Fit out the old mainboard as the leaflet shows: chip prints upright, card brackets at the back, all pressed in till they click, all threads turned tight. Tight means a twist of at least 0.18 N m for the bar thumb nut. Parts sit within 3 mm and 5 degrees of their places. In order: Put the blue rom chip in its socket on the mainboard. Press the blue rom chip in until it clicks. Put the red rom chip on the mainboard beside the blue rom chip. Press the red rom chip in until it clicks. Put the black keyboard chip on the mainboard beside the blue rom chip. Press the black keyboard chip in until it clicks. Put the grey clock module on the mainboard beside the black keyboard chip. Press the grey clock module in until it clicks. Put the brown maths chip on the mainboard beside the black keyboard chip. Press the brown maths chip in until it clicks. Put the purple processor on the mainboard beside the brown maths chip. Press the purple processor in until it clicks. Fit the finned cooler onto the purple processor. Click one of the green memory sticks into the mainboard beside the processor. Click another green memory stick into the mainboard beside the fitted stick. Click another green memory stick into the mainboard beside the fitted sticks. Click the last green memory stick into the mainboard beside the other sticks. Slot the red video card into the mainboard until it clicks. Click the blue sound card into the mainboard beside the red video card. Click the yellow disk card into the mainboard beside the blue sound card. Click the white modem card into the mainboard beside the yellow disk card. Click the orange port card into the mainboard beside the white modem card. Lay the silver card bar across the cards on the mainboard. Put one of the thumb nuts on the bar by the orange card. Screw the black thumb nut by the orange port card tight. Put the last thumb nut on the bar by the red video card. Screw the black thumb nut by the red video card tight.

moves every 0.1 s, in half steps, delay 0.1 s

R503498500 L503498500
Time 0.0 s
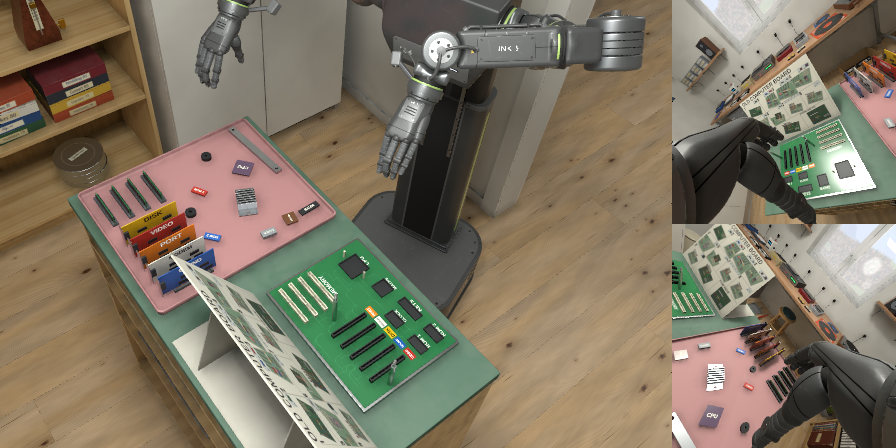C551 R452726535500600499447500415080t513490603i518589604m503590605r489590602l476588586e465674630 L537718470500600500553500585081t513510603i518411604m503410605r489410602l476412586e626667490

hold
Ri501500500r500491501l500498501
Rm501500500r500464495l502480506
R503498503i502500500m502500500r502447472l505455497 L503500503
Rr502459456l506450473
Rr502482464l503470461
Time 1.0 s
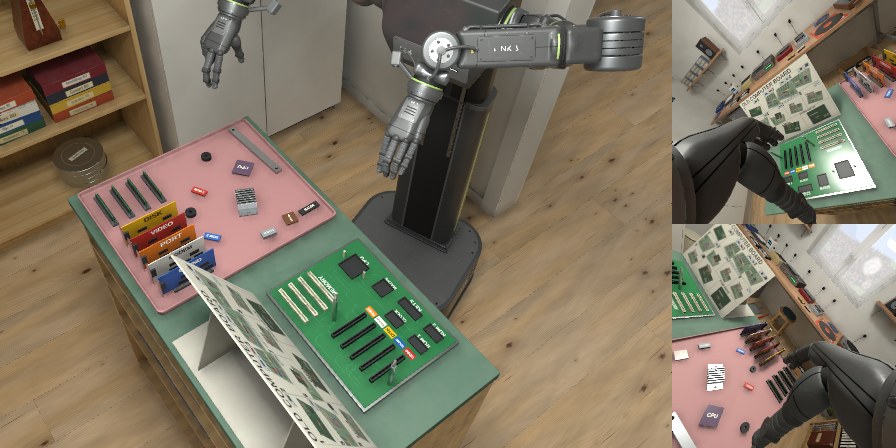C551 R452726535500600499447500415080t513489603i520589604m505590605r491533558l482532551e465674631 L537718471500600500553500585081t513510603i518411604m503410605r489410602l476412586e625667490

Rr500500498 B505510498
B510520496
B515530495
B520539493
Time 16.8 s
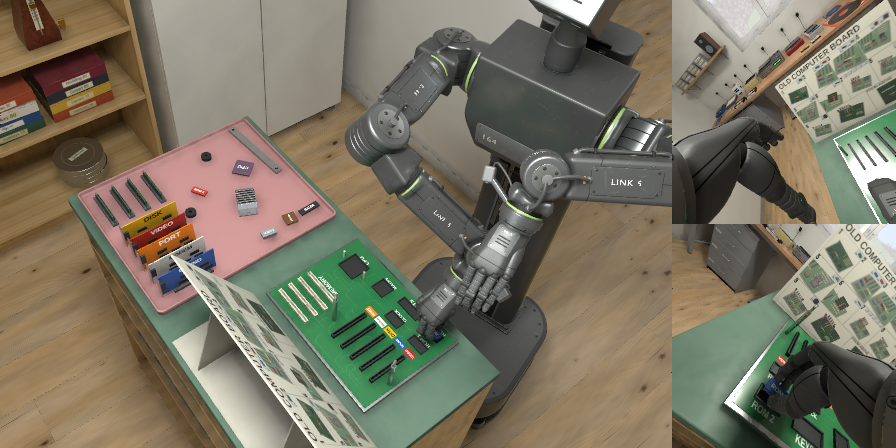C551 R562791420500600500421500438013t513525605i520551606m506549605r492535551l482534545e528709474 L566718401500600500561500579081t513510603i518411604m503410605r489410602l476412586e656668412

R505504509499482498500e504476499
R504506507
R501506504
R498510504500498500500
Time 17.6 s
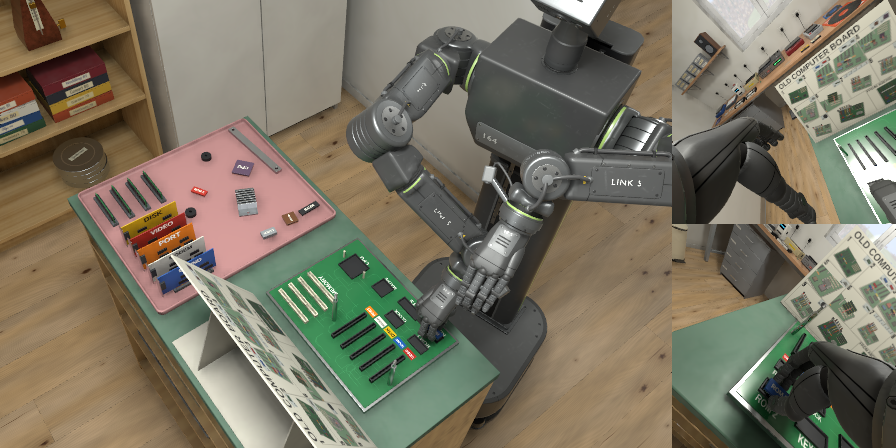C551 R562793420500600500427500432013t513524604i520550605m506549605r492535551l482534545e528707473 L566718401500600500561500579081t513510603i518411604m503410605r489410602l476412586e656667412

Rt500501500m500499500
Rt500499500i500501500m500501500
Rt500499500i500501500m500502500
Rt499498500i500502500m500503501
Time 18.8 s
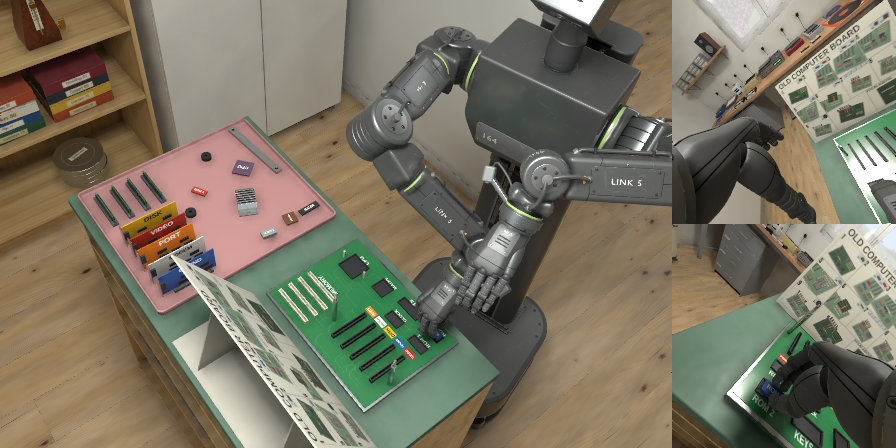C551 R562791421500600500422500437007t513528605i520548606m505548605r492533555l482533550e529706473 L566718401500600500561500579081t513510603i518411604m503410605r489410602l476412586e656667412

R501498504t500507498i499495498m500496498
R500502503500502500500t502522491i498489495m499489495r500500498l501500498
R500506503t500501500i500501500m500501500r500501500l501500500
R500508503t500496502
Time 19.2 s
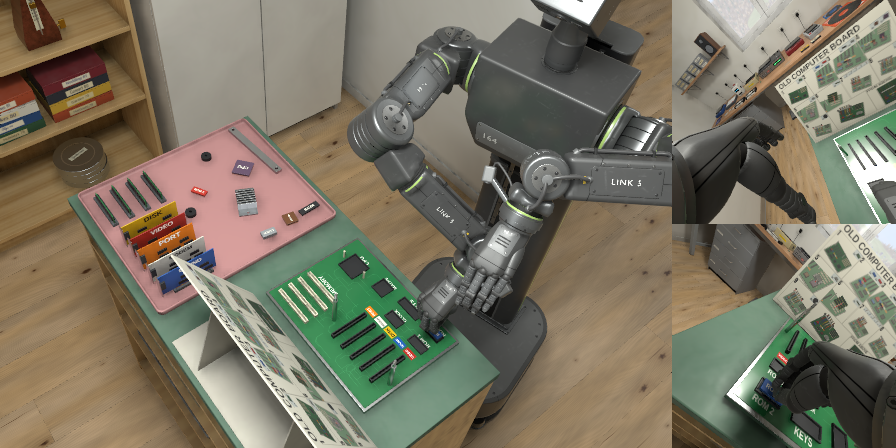C551 R563791421500600500421500438000t513537603i519544604m505543604r492534555l482533549e529706473 L566718401500600500561500579081t513510603i518411604m503410605r489410602l476412586e656667412

R500512503r500500501
R500512503
R500516503i501502501
R500518503m500501501
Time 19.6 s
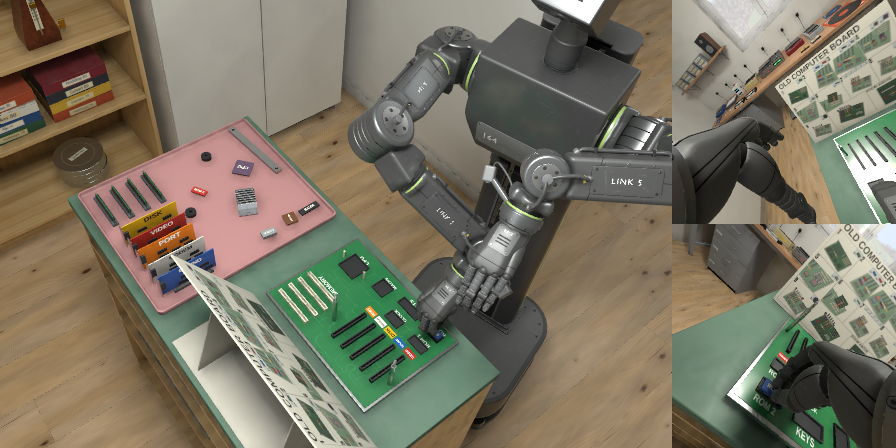C551 R563792421500600499421499438000t513533604i519545605m505546604r492534556l483533550e529707473 L566718401500600500561500579081t513510603i518411604m503410605r489410602l476412586e656667412

R500518503
Ri501503501
Rt499499500i501504501
Ri501505502m500502502
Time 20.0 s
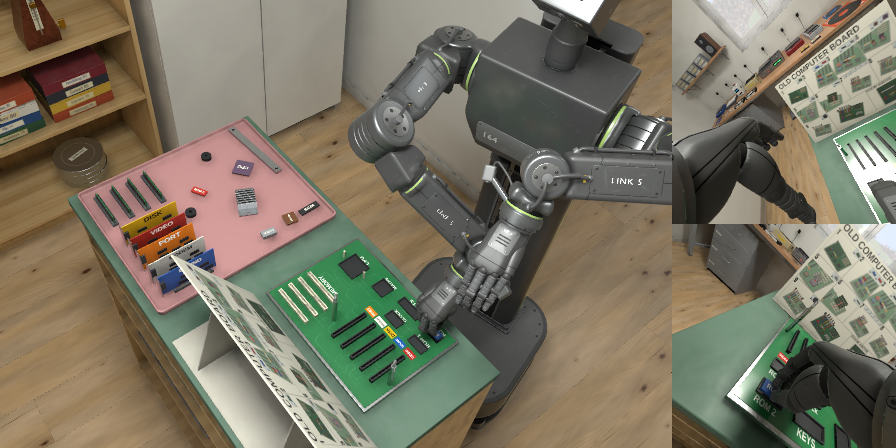C551 R562792421500600499421499439000t513532604i519544604m505545604r492534556l483533550e529707473 L566718401500600500561500579081t513510603i518411604m503410605r489410602l476412586e656667412

Ri502505502m500503502
Ri502506502
R502514506i502507502
R502504506t499500500m500504502
R498492507t499497500i502511502m500508502
R478482517t500490500i502518502m500514502e479478516
R448474529t500486500i503524500m500521501e463462530
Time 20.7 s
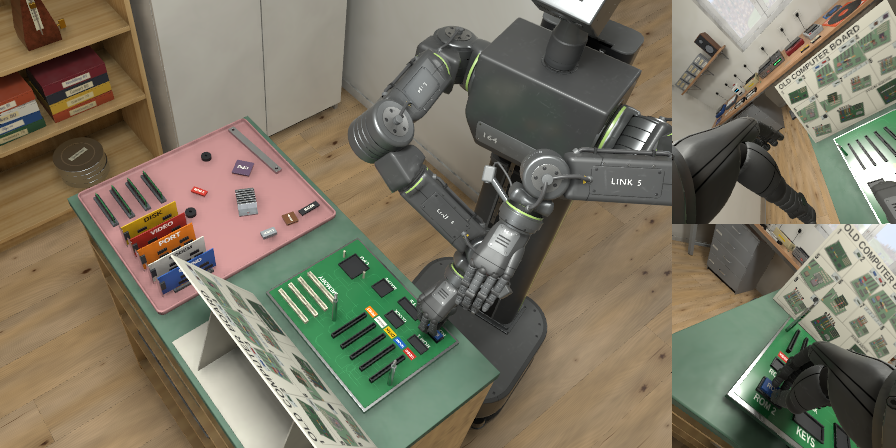C551 R563791421500600500421500438007t512530604i521550605m505549605r492534556l483533550e528707473 L566718401500600500561500579081t513510603i518411604m503410605r489410602l476412586e656668412

R410474549t500484500i499517499m500519499
R381482565500502500500t500486500i498508499m500511499
R360492577m500503499e403472596
R352498582500504500500i499499500e405476607
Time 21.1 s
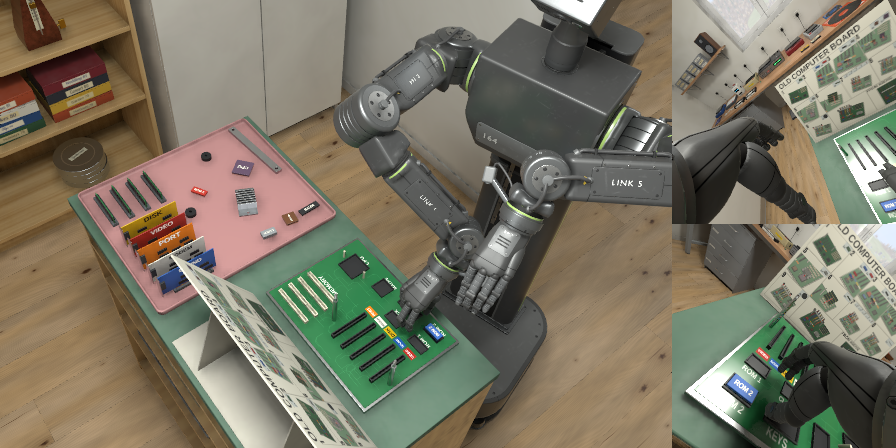C551 R549788428500600500421500439045t512512605i520570605m505570605r492534556l483533550e516701484 L566718401500600500561500579081t513510603i518411604m503410605r489410602l476412586e656667412

R349500582500506500500m500499500e413476613
R350500584500508500500e415494628
R350500584500510500500e414524650
R350500587500514500500e421546662
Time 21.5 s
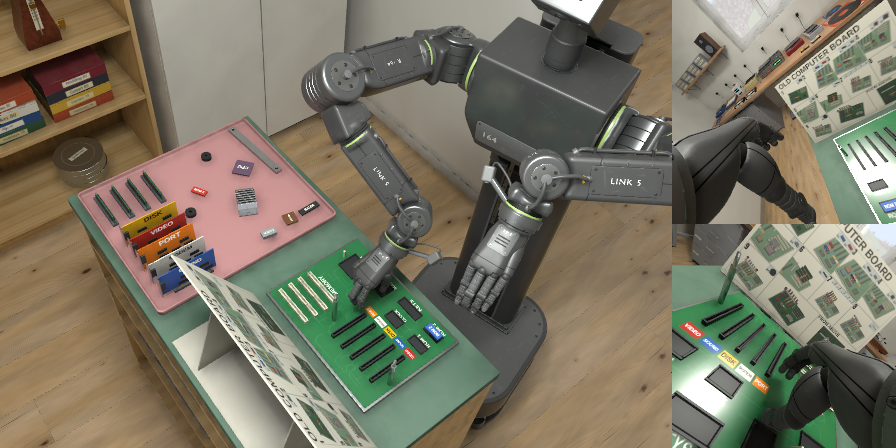C551 R525788440500600499419500441047t512509604i520569605m505569605r492534556l483533550e502699503 L566718401500600500561500579081t513510603i518411604m503410605r489410602l476412586e656667412

R351502591501518502500e437550662
R352502592501524502500e454548657
R355502598501530502500e472540644
R359500600501538502500e484538634
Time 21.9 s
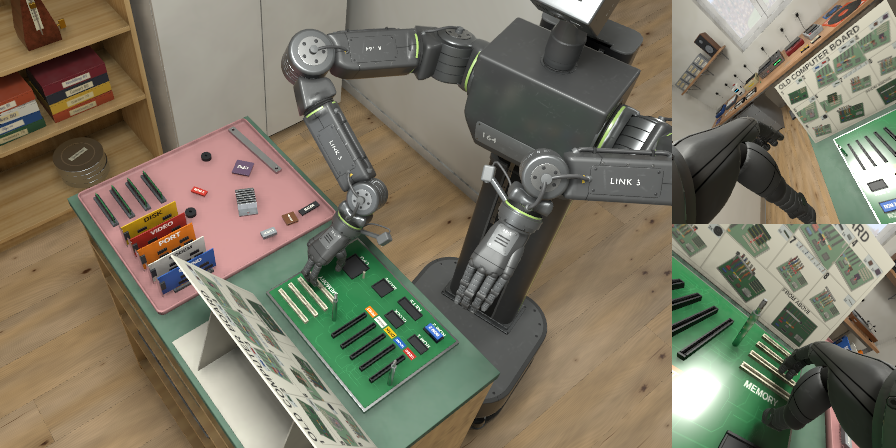C551 R502788453501600500414500449047t512509604i520569605m505569605r492534556l483533550e493706528 L565718401500600500561500579081t513510603i518411604m503410605r489410602l476412586e656667412

R360500604500544503500e495532619
R363500607500550503500e502524605
R367502612500554500500e506516585
R371502613500558500500e509506574
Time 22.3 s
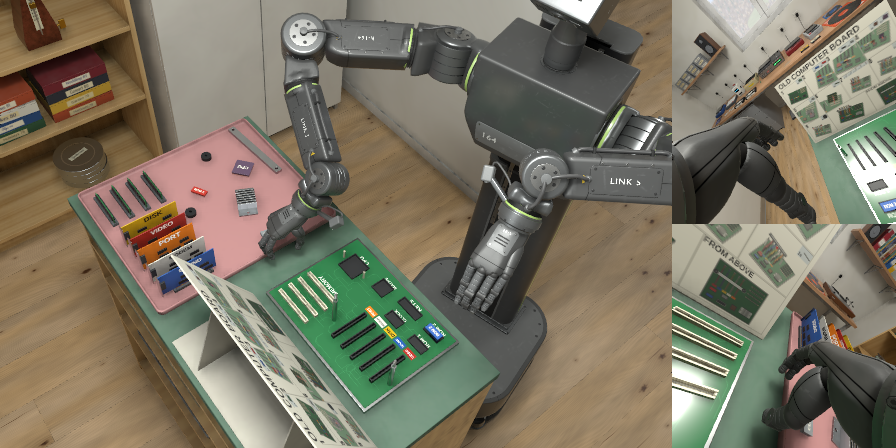C551 R479788469500600499405500470047t512509604i520569605m505569605r492534556l483533550e493711546 L566718401500600500561500579081t513510603i518411604m503410605r489410602l476412586e656667412

R373500616500560500500
R376500619501560502500
R379498620501560502500
R380500621501558502500
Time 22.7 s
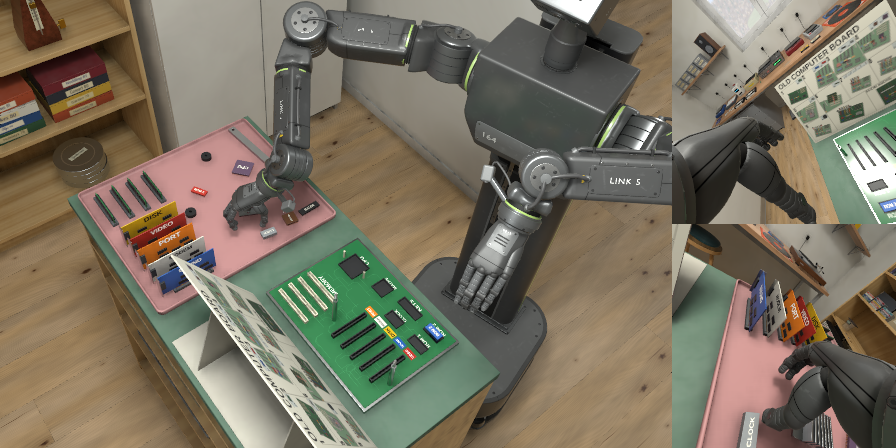C551 R459789487501600499400501501047t512509604i520569605m505569605r492534556l483533550e495712556 L565718401500600500561500579081t513510603i518411604m503410605r489410602l476412586e656667412

R380500621501554502500
R385502617500548503500
R401508600500536503500
R423514579500524503500
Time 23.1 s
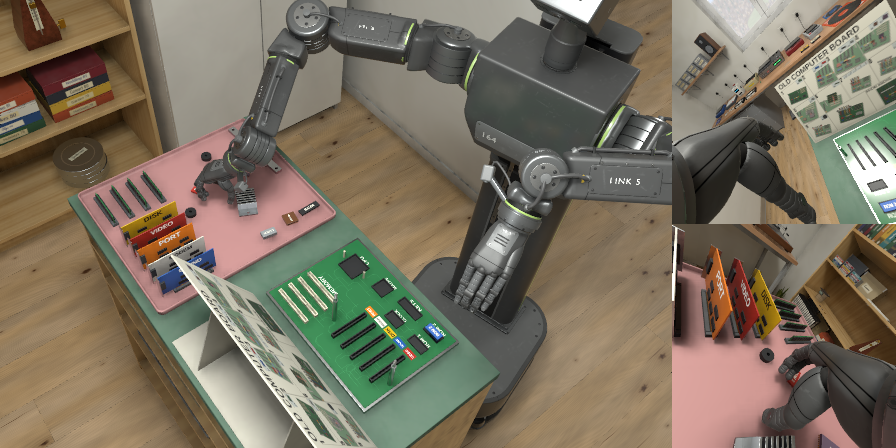C551 R440790505501600499404501530047t512509604i520569605m505569605r492534556l483533550e496713561 L565718401500600500561500579081t513510603i518411604m503410605r489410602l476412586e656667412

R453512549501514502500
hold
R494502508
hold
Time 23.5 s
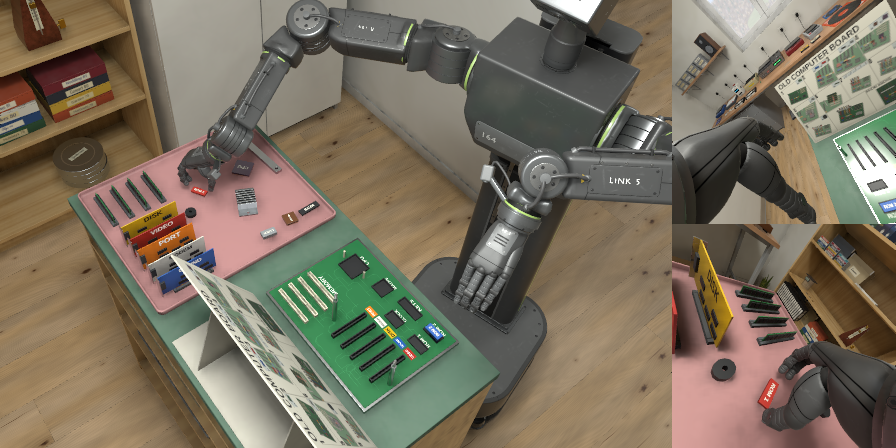C551 R432792514501600499407501537047t512509604i520569605m505569605r492534556l483533550e496714560 L565718401500600500561500579081t513510603i518411604m503410605r489410602l476412586e656667412

hold
hold
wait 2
R506496498
hold
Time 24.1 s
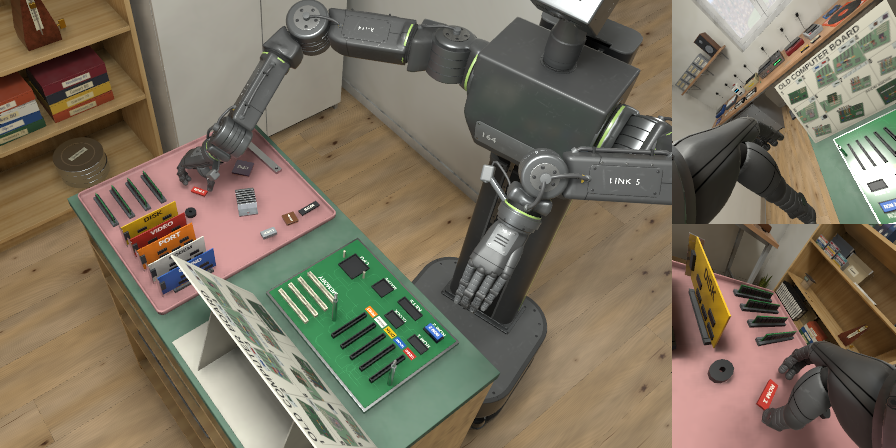C551 R432792514500600500407500538047t512509604i520569605m505569605r492534556l483533550e496714560 L565718401500600500561500579081t513510603i518411604m503410605r489410602l476412586e656667412

R506496498
hold
hold
R503504497
R503510497
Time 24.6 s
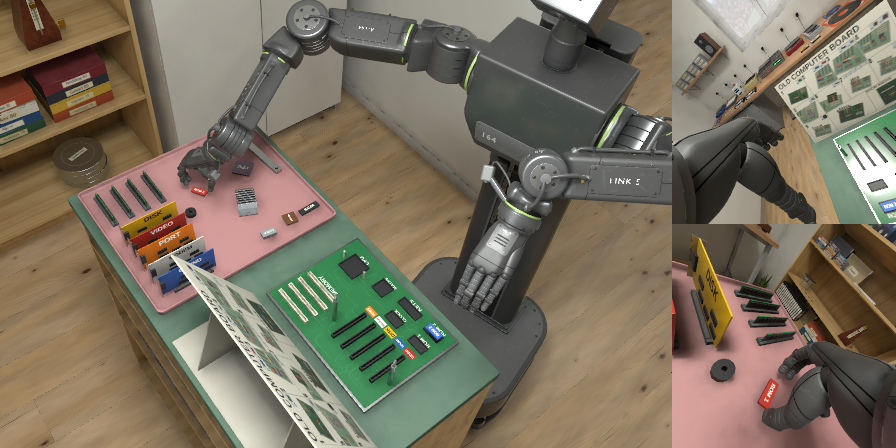C551 R432792513500600500407500538047t512509604i520569605m505569605r492534556l483533550e496714560 L565718401500600500561500579081t513510603i518411604m503410605r489410602l476412586e656667412

R503518497
R502522499t500503500i500497500m500497500
R503522500t500505500i500495500m500495500
R501518502i500495500m500495500
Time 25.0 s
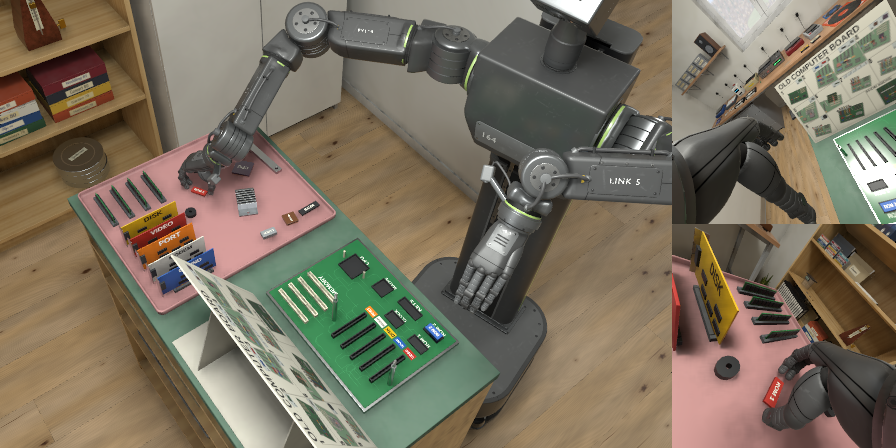C551 R432795513500600500407500538042t512512604i520566605m505566605r492534556l483533550e495715558 L565718401500600500561500579081t513510603i518411604m503410605r489410602l476412586e656667412

R503510500t500505500i500495500m500495500
Rt500504500i500496500m500495500
Rt500504500i500495500m500495500
R504500502t500502500i500499500m500499500
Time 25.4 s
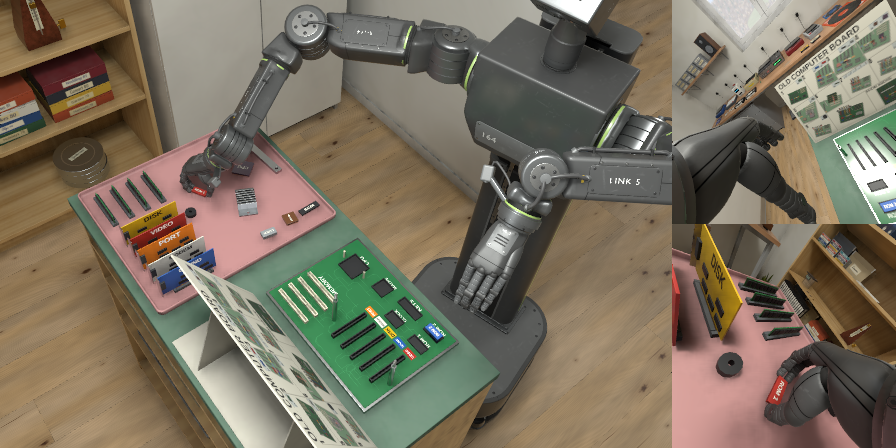C551 R432797513500600500407500538034t512515605i520561605m505561605r492534556l483533550e495716558 L565718401500600500561500579081t513510603i518411604m503410605r489410602l476412586e656667412

Rt501506499i500499500m500499499r500500498l500500498
hold
Rt501507499i500497500m500497500r500500497l500500498
Rt500506499l500500498
R501498502
R501492502r500501498l500500498
R504482499
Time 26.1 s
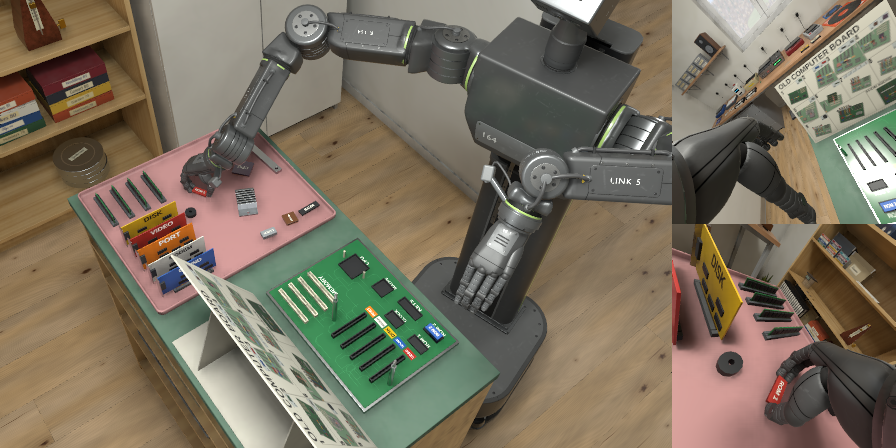C551 R432797513500600500407500537034t513516604i520562606m505562606r492534552l482533547e495716558 L566718401500600500561500579081t513510603i518411604m503410605r489410602l476412586e656667412

R515462490
R534444475501496502500
R566446448501482502500
R597460423500466500500e503486516
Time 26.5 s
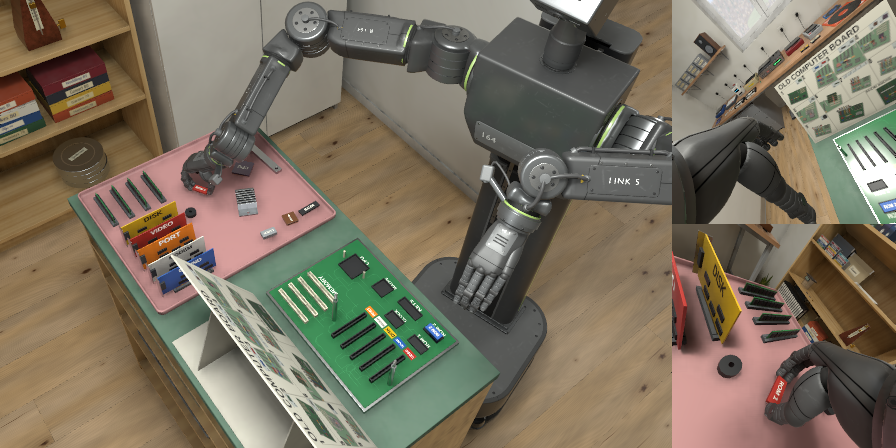C551 R435791511500600500407500537034t512516604i520562606m505562606r492535551l482533546e496714561 L565718401500600500561500579081t513510603i518411604m503410605r489410602l476412586e656667412

R620476403500448500500e500488506
R632488395499436498500e499492498
R638494390499424498500e498496491
R640498390499416498500e495498486
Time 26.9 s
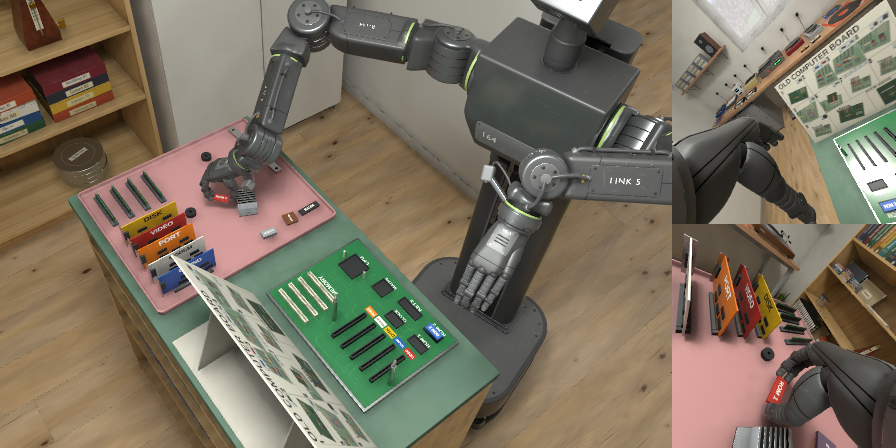C551 R452787497499600500401499511034t512516604i520562606m505562606r492535551l482533546e496713561 L565718401500600500561500579081t513510603i518411604m503410605r489410602l476412586e656667412

R640498390499410498500e493498477
R642500392500404497500e492496470
R640500390500400497500e490496461
R639500391500396497500e489496451
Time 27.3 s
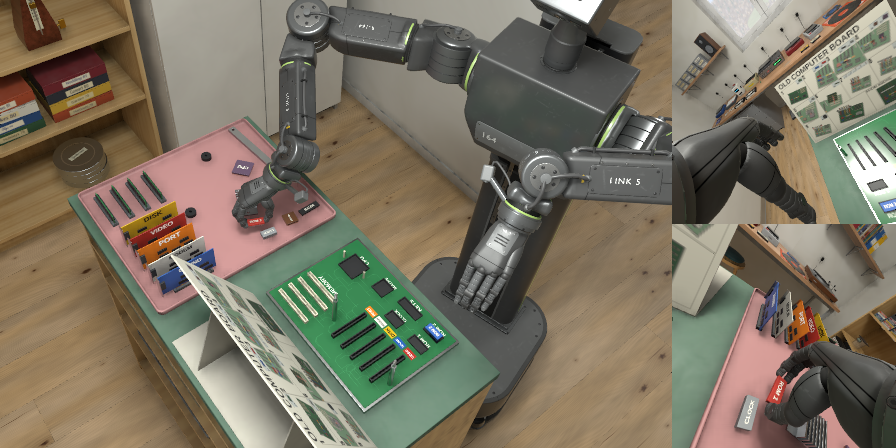C551 R473787480499600500407499464034t512516604i520562606m505562606r492535551l482533546e495712557 L565718401500600500561500579081t513510603i518411604m503410605r489410602l476412586e656667412

R637500393499396498500e488496441
R636500394499394498500e489492430
R636500394499394498500e488486420
R636498394499394498500e492492406
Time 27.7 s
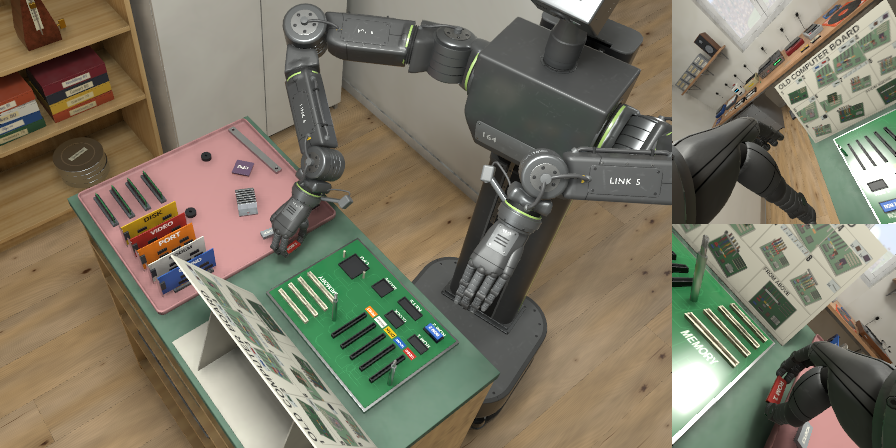C551 R494788463499600501440500420034t512516604i520562606m505562606r492535551l482533546e493711548 L565718401500600500561500579081t513510603i518411604m503410605r489410602l476412586e656667412

R637498393499396498500e495490395
R639498391499396498500
R639498391499400498500
R639498389499404498500e525478350
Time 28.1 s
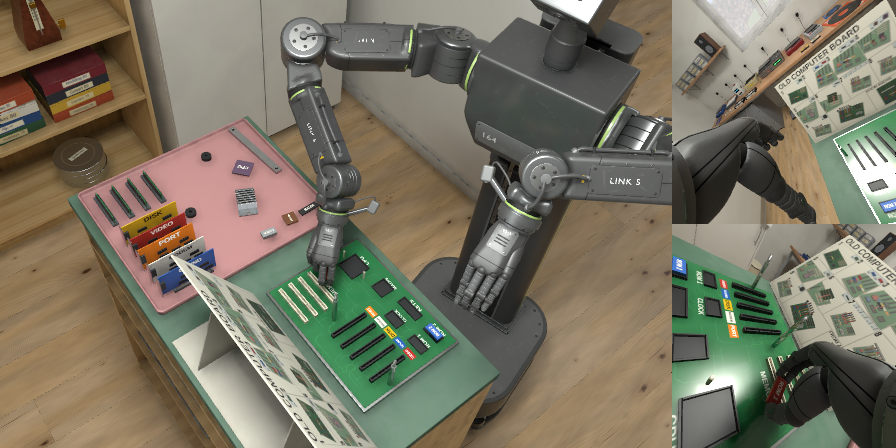C551 R514788447499600501491501400034t512516604i520562606m505562606r492535551l482533546e493709530 L565718401500600500561500579081t513510603i518411604m503410605r489410602l476412586e656667412

R639498389499410498500e540476342
R639496389497416497500e553488342
R638498390497424497500
R635500393496434498500
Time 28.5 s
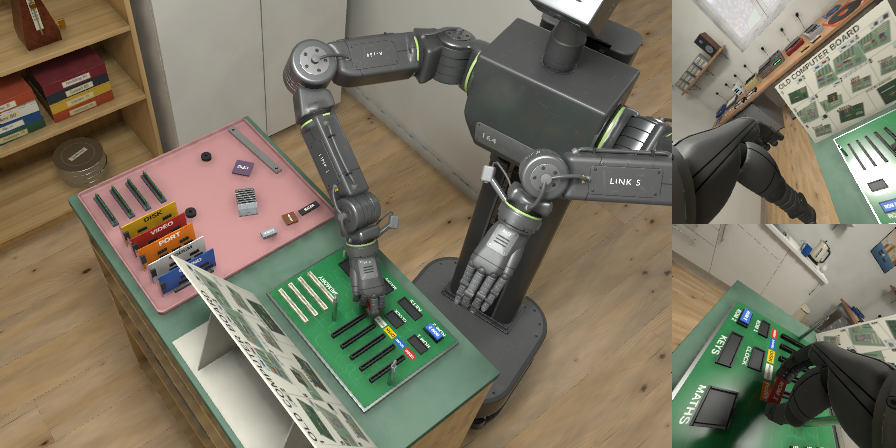C551 R535788430499600502538502408034t512516604i520562606m505562606r492535551l482533546e500706506 L566718401500600500561500579081t513510603i518411604m503410605r489410602l476412586e656667412

R615512410496452498500t501505499m500496498l500501500
R591522431496468498500
R558520457
R533514479499492498500
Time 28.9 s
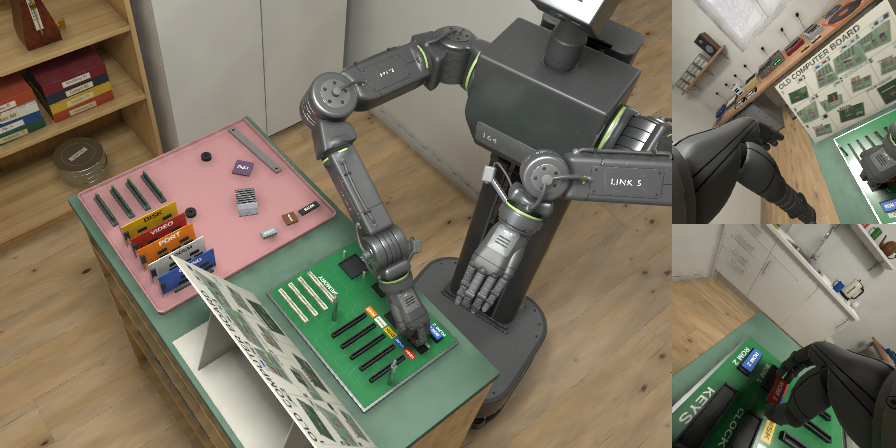C551 R552790416499600501561501420034t513515604i520562606m505561605r492535551l482534545e508713492 L566718401500600500561500579081t513510603i518411604m503410605r489410602l476412586e656667412

hold
hold
hold
hold
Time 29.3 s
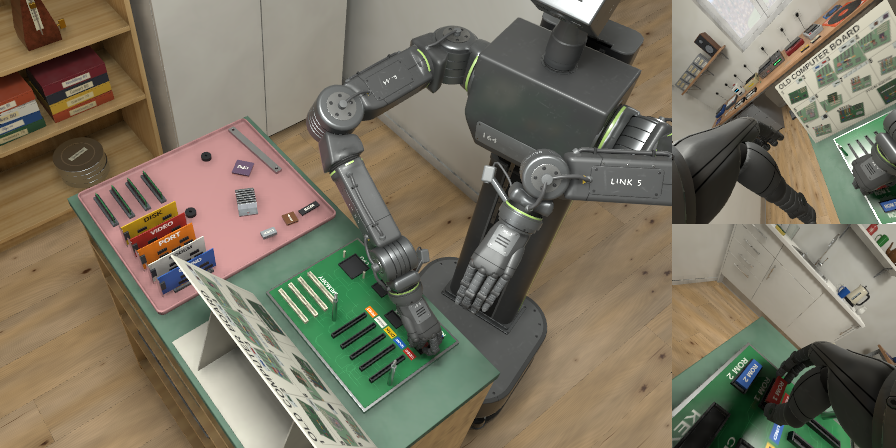C551 R555791414500600501562501422034t513515604i520562606m505561605r492535551l482534546e509714491 L566718401500600500561500579081t513510603i518411604m503410605r489410602l476412586e656667412

hold
hold
R498498504
hold
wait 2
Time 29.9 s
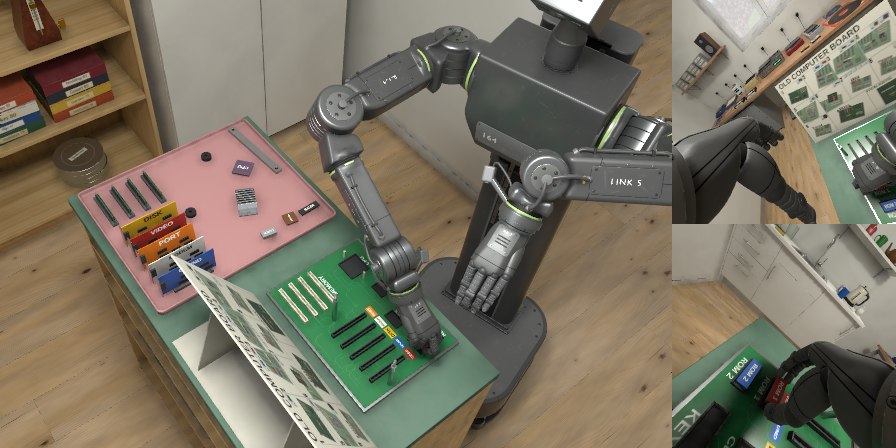C551 R555791414500600500562500422034t513515604i520562606m505561605r492535551l482534546e509714491 L566718401500600500561500579081t513510603i518411604m503410605r489410602l476412586e656667412

hold
R498504501499498498500
R497506500499498496500
R497510500
R498512501500498497500
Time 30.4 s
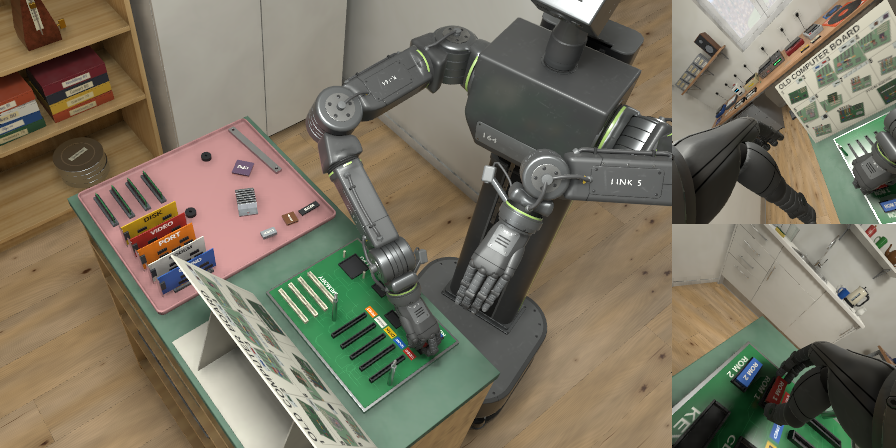C551 R554792414501600500563499422034t513515604i520562606m505561605r492535551l482534546e508716492 L566718401500600500561500579081t513510603i518411604m503410605r489410602l476412586e656667412

Rt500506500i499497499m500498500
hold
hold
hold
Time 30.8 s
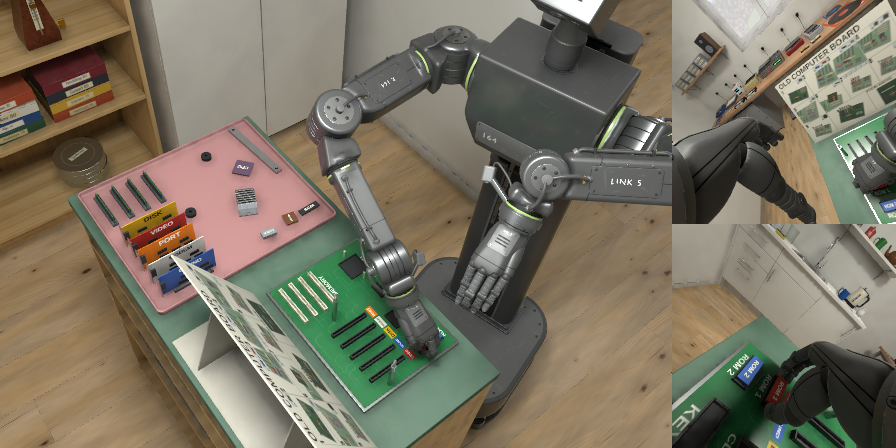C551 R554793414502600500563499423034t513515605i519562605m505561605r492535551l482534546e508718492 L566718401500600500561500579081t513510603i518411604m503410605r489410602l476412586e656667412

Rt500505500i500498500m500498500
Rt500502500i500499500m500499500
Rt500499500i500501500m500501500
Rt500499500i500501500m500502500
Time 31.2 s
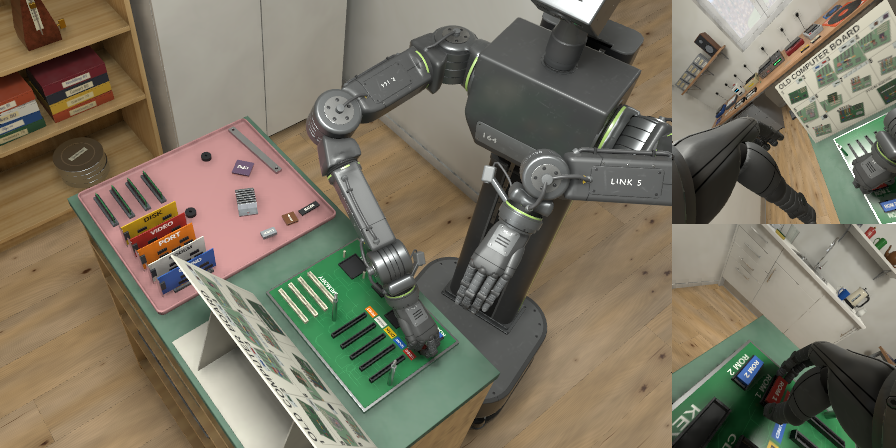C551 R554793414502600500563499423035t513514605i520562605m505561605r492535551l482534546e508718492 L566718401500600500561500579081t513510603i518411604m503410605r489410602l476412586e656667412

Rt500498500i500502500m500503500
R501500502t500497500i500502500m500502500
Rt500498500
Rm500501500r500500501l500500501
Ri500501500r500500502l500499502
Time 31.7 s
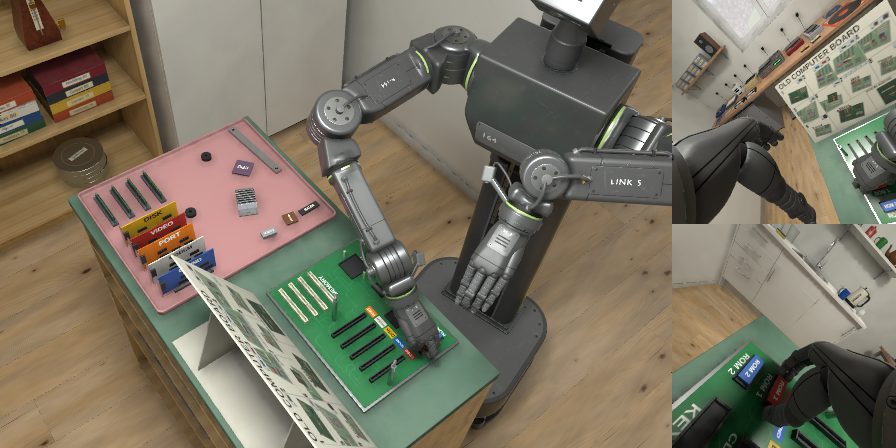C551 R554793414502600501563499423040t513512605i520565605m505565605r492535552l482534547e508718492 L566718401500600500561500579081t513510603i518411604m503410605r489410602l476412586e656667412

R500490503t500501499m500501500r500499503
R500484503t500504499i500497500m500498500r500499504l500499504e502482496
R501480504500504503500t500510500i500493500m500492501e502474496
R501484507498504504500t500504500i500498500m500499500
R502488506498504504500t501516497i500492499m500493498r500500499l500500499
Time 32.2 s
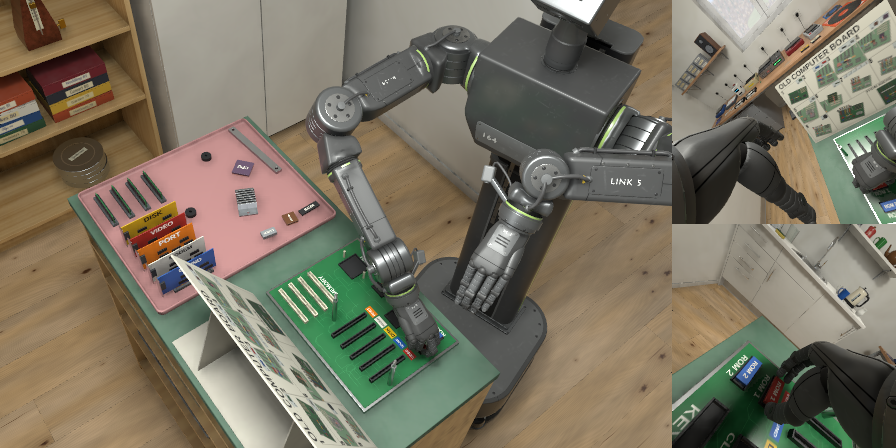C551 R554791414501600500562500422029t513519605i520561605m505561606r492534555l482533550e508714491 L566718401500600500561500579081t513510603i518411604m503410605r489410602l476412586e656667412

Rt501514496i500492498m500493497r500500498l501500498
R500498503t501513496i499492498m500493498r500500498
R500502503t499495502i500500501m500499502r500500501l500500501
R501506502t500502500i500498500m500499500l500500501
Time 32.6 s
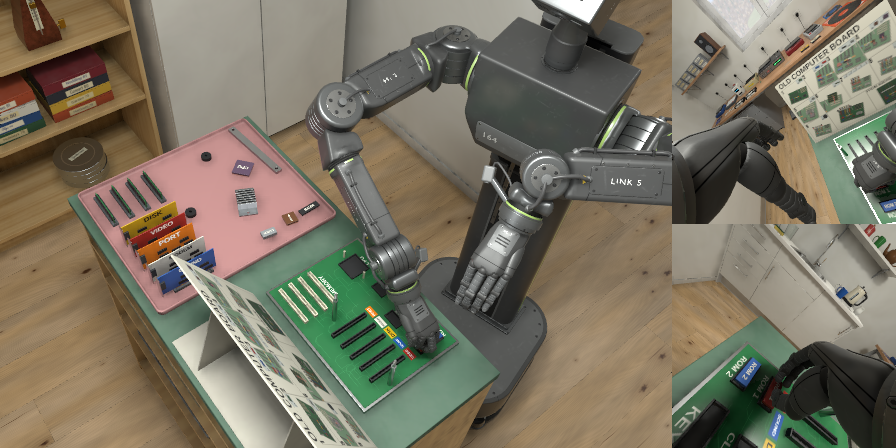C551 R554791415500600500562500421010t514531602i519553604m505554604r492533554l482533549e508713491 L566718401500600500561500579081t513510603i518411604m503410605r489410602l476412586e656667412

R501508502t502518493i499490497m499491497r499501499l500500499
R501510502t499495502i501501501m500500501r500500501l500500501
R501512502i501505502r500500501l500500501
R500514503i501508502
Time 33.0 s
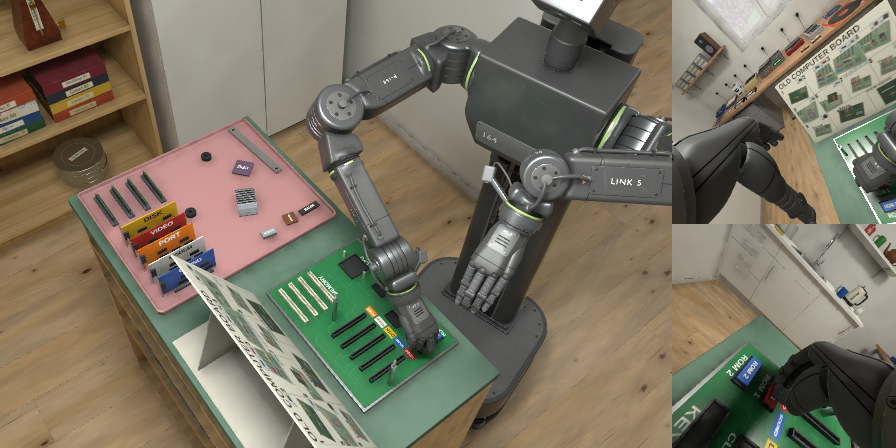C551 R554791414500600500562500421005t513532602i519549604m505551604r492534555l482533550e508714491 L566718401500600500561500579081t513510603i518411604m503410605r489410602l476412586e656667412

R501518504t499490502i501509502m500504501
Rt499488502i501509502m500505501
R500518503t499487502i501509502m500506502
Rt499487503i501509503
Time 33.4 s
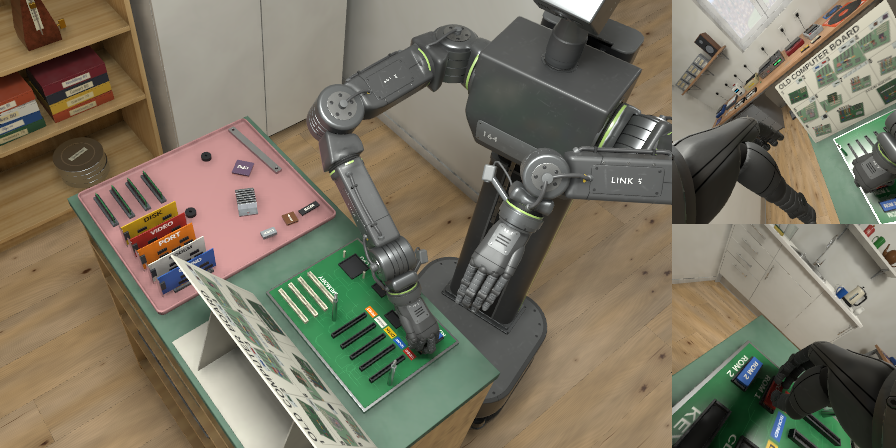C551 R554792414500600499562499421010t513530602i519551604m505553604r492534555l482533550e509715491 L566718401500600500561500579081t513510603i518411604m503410605r489410602l476412586e656667412

Rt499486503i502511503
R498516504t499485503m500505503
Rt499484503i502513503
R498516504t499483503i502513503m501505503
R498506504t499483503i502513503
R497494508501500502500t499481502i502516502m501508502
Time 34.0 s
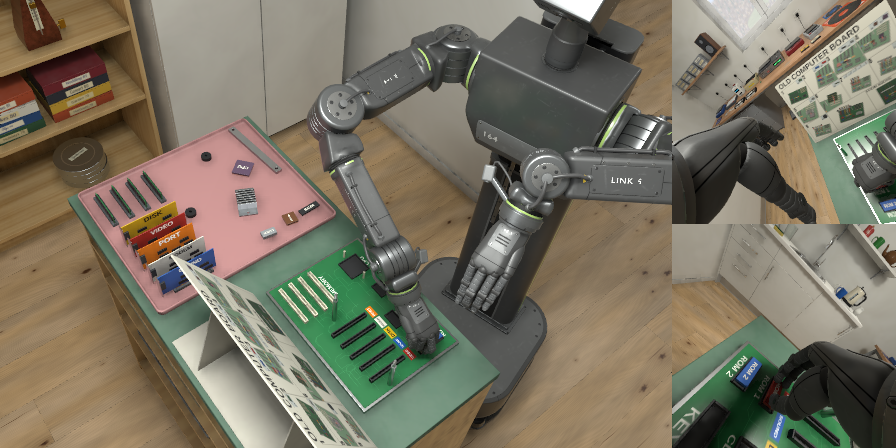C551 R554791414500600499562499421017t513524604i520554606m505555606r492534555l482533550e509715491 L566718401500600500561500579081t513510603i518411604m503410605r489410602l476412586e656667412

R491484529t499481501i501517501m500509501
R484476557t500501499i501515500m500508501e473460539
R470476596t501509499i500500499m500504500
R459482632t501510499i499491499m500497499
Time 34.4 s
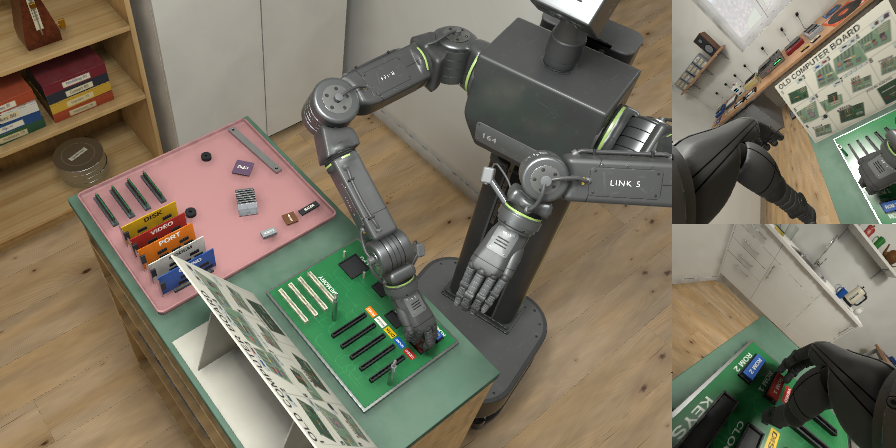C551 R552789421499600499562500421040t512514605i521569606m506564607r492534555l482533550e505710496 L566719401500600501561500579081t513510603i518411604m503410605r489410602l476412586e656667412

R449492654t500506499i499490499e436484633
R444498664m500496499e439506655
R441500663e448526674
R436502663e462526685
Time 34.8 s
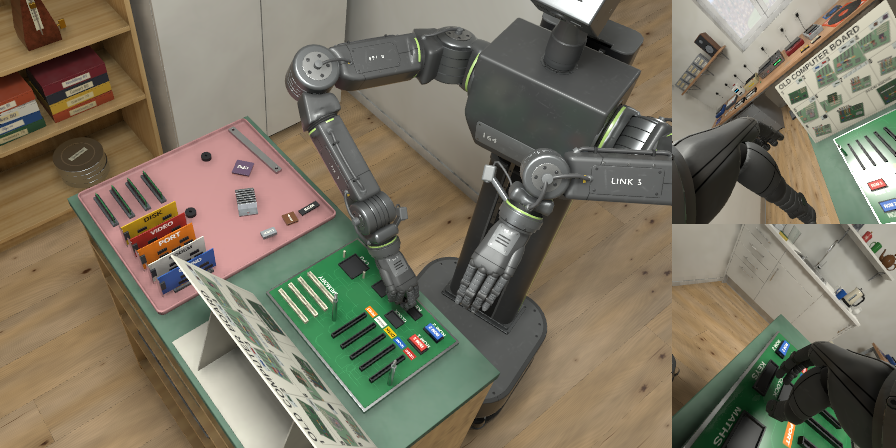C551 R543788444499600499562500421027t513520604i520559605m506559605r492534555l482533550e495708519 L566718401500600500561500579081t513510603i518411604m503410605r489410602l476412586e656667412

R427502660502498499500e483524690
R419502653e501532696
R410502649e519530688
R401502642503498500500
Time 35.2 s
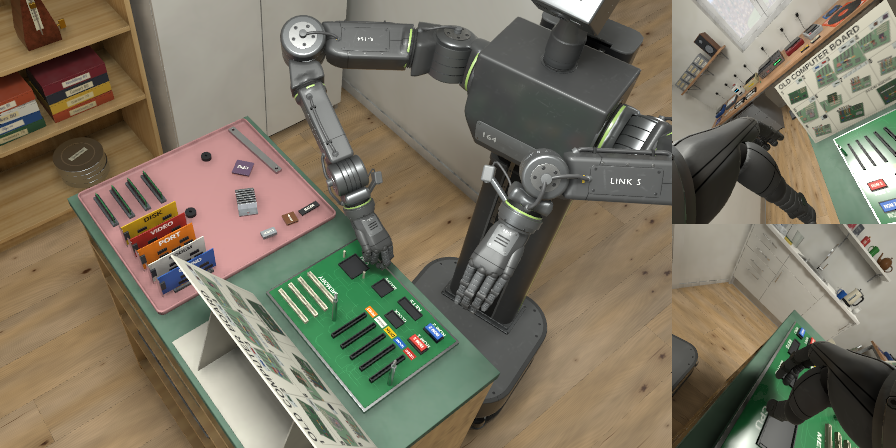C551 R530789468500600499562499422026t513520604i520559605m506559605r492534555l482533550e493713549 L566718401500600500561500579081t513510603i518411604m503410605r489410602l476412586e656667412

R392502638
R387502632
R383502627502498499500
R384504620
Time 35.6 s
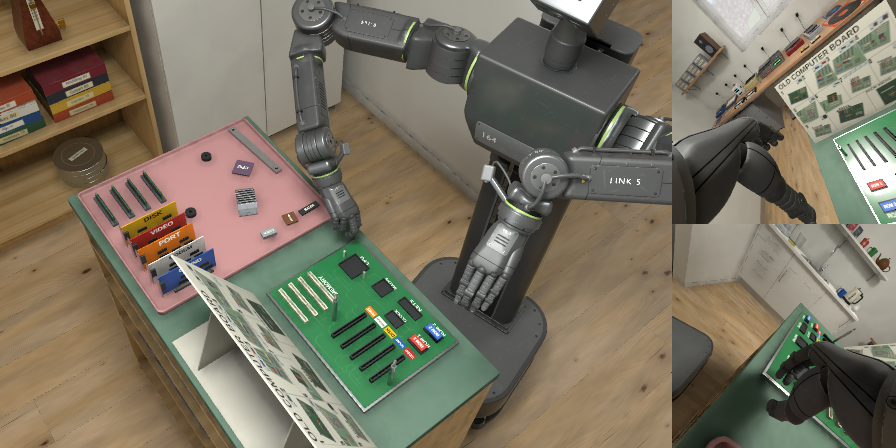C551 R510789490500600499563500422026t513520604i520559605m506559605r492534555l482533550e501715573 L566718401500600500561500579081t513510603i518411604m503410605r489410602l476412586e656668412

R400512604
R421518580
R450516552
hold
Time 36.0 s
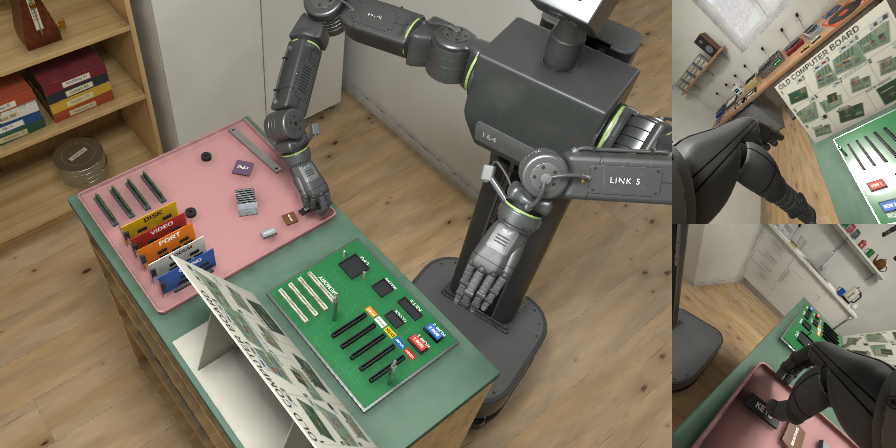C551 R499791502500600499563499422026t513520604i520559605m506559605r492534555l482533550e505716581 L565718401500600500561500579081t513510603i518411604m503410605r489410602l476412586e656668412

hold
hold
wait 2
R501504502501498502500
R500510503
